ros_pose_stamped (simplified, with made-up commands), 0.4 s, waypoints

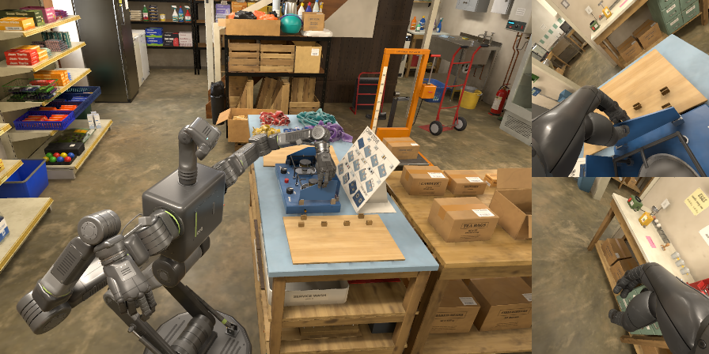R 202 -463 243, 0 0 -100, 94 -34 0, 26, tips 15 26 125, 24 67 125, 6 68 125, -10 40 66, -21 39 60. L 387 463 154, 4 -7 -100, -55 83 -8, 0, tips 15 -39 125, 24 -52 126, 6 -54 125, -10 -42 59, -22 -40 54. Base. Camera 705 -914 962, -34 80 -49, 91 41 3
right_pose: {position: {x: 0.2023, y: -0.4632, z: 0.2434}, orientation: {x: -0.818, y: -0.576, z: 0.000, w: 0.000}}
right_gripper: {position: 0.0262}
right_thumb: {thumb_x: 0.0148, thumb_y: 0.0263, thumb_z: 0.1245}
right_index: {index_x: 0.0239, index_y: 0.0674, index_z: 0.1251}
right_middle: {middle_x: 0.0064, middle_y: 0.0675, middle_z: 0.1251}
right_ring: {ring_x: -0.0098, ring_y: 0.0401, ring_z: 0.0659}
right_little: {little_x: -0.0212, little_y: 0.0389, little_z: 0.0596}
left_pose: {position: {x: 0.3873, y: 0.4627, z: 0.1538}, orientation: {x: -0.288, y: 0.957, z: -0.039, w: 0.011}}
left_gripper: {position: 0.0000}
left_thumb: {thumb_x: 0.0149, thumb_y: -0.0387, thumb_z: 0.1247}
left_index: {index_x: 0.0238, index_y: -0.0524, index_z: 0.1261}
left_middle: {middle_x: 0.0058, middle_y: -0.0540, middle_z: 0.1254}
left_ring: {ring_x: -0.0102, ring_y: -0.0416, ring_z: 0.0592}
left_little: {little_x: -0.0218, little_y: -0.0402, little_z: 0.0536}
base: {forward: 0.0000, left: 0.0000, turn_left: 0.000}

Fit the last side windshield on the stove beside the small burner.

right_pose: {position: {x: 0.2024, y: -0.4633, z: 0.2433}, orientation: {x: -0.818, y: -0.576, z: 0.000, w: 0.001}}
right_gripper: {position: 0.0260}
right_thumb: {thumb_x: 0.0148, thumb_y: 0.0263, thumb_z: 0.1241}
right_index: {index_x: 0.0231, index_y: 0.0669, index_z: 0.1250}
right_middle: {middle_x: 0.0064, middle_y: 0.0676, middle_z: 0.1249}
right_little: {little_x: -0.0213, little_y: 0.0393, little_z: 0.0593}
left_pose: {position: {x: 0.3923, y: 0.4655, z: 0.1496}, orientation: {x: -0.288, y: 0.957, z: -0.037, w: 0.012}}
left_gripper: {position: 0.0002}
left_thumb: {thumb_x: 0.0161, thumb_y: -0.0452, thumb_z: 0.1227}
left_index: {index_x: 0.0230, index_y: -0.0490, index_z: 0.1250}
left_middle: {middle_x: 0.0056, middle_y: -0.0512, middle_z: 0.1243}
left_ring: {ring_x: -0.0102, ring_y: -0.0417, ring_z: 0.0591}
left_little: {little_x: -0.0213, little_y: -0.0402, little_z: 0.0539}
base: {forward: -0.0001, left: 0.0001, turn_left: 0.000}
